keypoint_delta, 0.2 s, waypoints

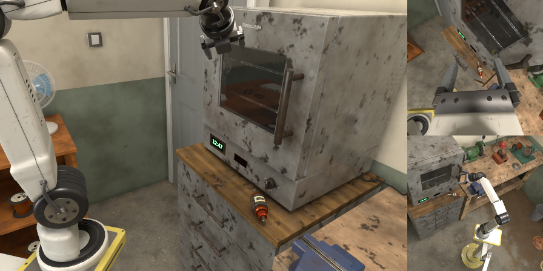R 54 112 682, 24 62 74, 96 -29 -6, 68. Camera 610, 1 45 89, 100 -3 0

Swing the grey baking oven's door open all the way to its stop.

R523561515579431543560445468
